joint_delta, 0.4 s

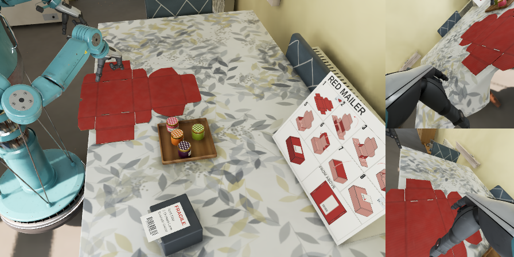R joints 55 26 -53 99 55 -76 17, 488 -52 154, -19 6 -98, 74 66 -11, 72, tips 15 -12 123, 16 105 124, 6 44 74. L joints -26 43 19 144 33 -74 26, 327 340 134, 0 0 -100, -100 0 0, 72, tips 15 12 123, 16 -105 124, 6 -44 74. Torso joints 319. Base. Camera 636 -1051 831, 11 69 -71, 99 -17 -1

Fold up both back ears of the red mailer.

R362579642535551547213499t500500500i501500500m500499501 L500500499500499500500499t500500500i500500500m500501500 B500500500
